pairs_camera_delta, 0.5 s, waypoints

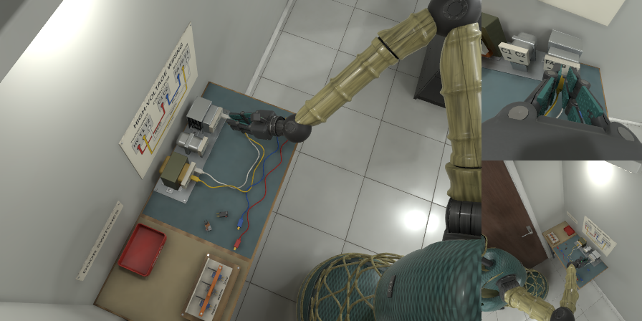R -18 -129 1262, -80 -15 58, 41 -84 35, 13. Camera 1229, 3 -37 -93

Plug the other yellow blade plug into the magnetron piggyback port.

position x=-16 y=+2 z=+23 rotation rx=+0.4 ry=-1.6 rz=-1.2 grip=-6
